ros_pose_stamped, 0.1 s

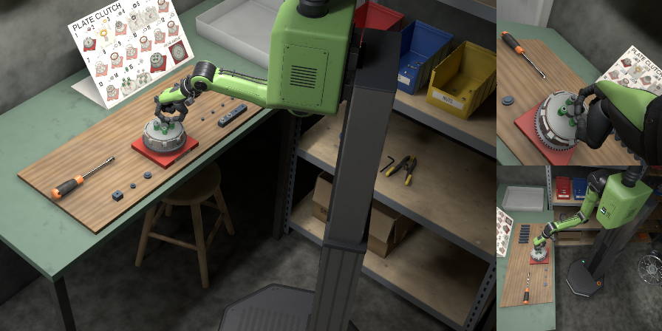R 458 -232 966, 0 0 -100, 97 -23 0, 0, tips 12 36 107, 25 53 109, 7 45 70, -10 42 62. Base. Camera -66 1304 2317, 13 -71 -69, -98 -21 4
pose: {position: {x: 0.4582, y: -0.2323, z: 0.9660}, orientation: {x: 0.783, y: 0.622, z: 0.000, w: 0.002}}
gripper: {position: 0.0000}
thumb: {thumb_x: 0.0123, thumb_y: 0.0362, thumb_z: 0.1070}
index: {index_x: 0.0253, index_y: 0.0527, index_z: 0.1089}
middle: {middle_x: 0.0067, middle_y: 0.0447, middle_z: 0.0695}
ring: {ring_x: -0.0103, ring_y: 0.0416, ring_z: 0.0624}
base: {forward: 0.0000, left: 0.0000, turn_left: 0.000}

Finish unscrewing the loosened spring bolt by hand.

pose: {position: {x: 0.4583, y: -0.2330, z: 0.9649}, orientation: {x: 0.784, y: 0.621, z: -0.001, w: 0.002}}
gripper: {position: 0.0007}
thumb: {thumb_x: 0.0074, thumb_y: 0.0350, thumb_z: 0.1062}
index: {index_x: 0.0281, index_y: 0.0556, index_z: 0.1084}
middle: {middle_x: 0.0067, middle_y: 0.0448, middle_z: 0.0688}
ring: {ring_x: -0.0103, ring_y: 0.0416, ring_z: 0.0616}
